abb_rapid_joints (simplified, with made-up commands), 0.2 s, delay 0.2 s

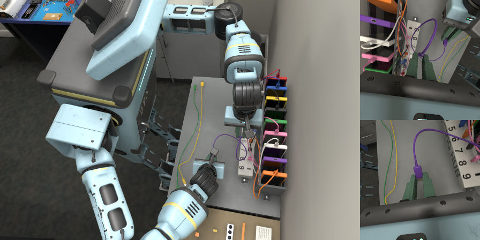R joints 88 61 -108 121 96 -32 -44, 341 -141 96, 0 67 -74, 100 1 0, 14. L joints 105 2 -88 83 92 -84 -10, 441 -90 243, 0 -14 -99, -100 0 0, 11. Torso joints 491. Base. Camera 425 -454 1025, -23 44 -87, 97 20 -16
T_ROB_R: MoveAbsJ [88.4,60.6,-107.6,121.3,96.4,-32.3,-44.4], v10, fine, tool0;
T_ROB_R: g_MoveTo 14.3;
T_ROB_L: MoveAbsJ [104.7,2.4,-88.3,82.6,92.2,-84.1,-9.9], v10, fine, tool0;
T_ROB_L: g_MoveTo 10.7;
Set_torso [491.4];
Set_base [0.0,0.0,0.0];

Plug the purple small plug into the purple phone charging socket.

T_ROB_R: MoveAbsJ [79.7,57.1,-100.0,113.7,112.9,-28.6,-62.7], v200, fine, tool0;
T_ROB_R: g_MoveTo 0.3;
T_ROB_L: MoveAbsJ [99.5,0.4,-80.1,63.7,93.2,-75.0,-28.5], v400, fine, tool0;
T_ROB_L: g_MoveTo 0.0;
Set_base [0.2,0.0,0.0];
